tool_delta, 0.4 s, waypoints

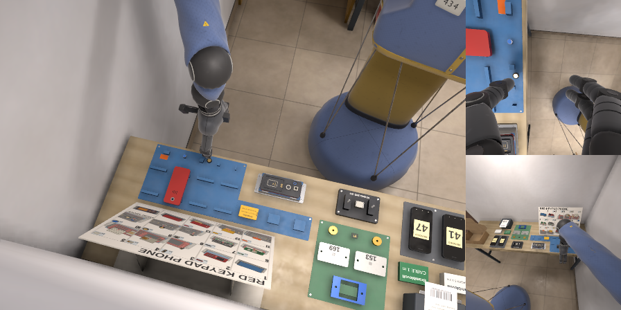R -82 945 464, -2 100 8, 25 -7 97, 103, tips 0 -67 177, 15 59 178, -15 57 178. Base. Camera 1012, -2 92 38, 100 3 0

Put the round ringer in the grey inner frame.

R498475498508501500469t500514500i500481489m500480486 B500500500
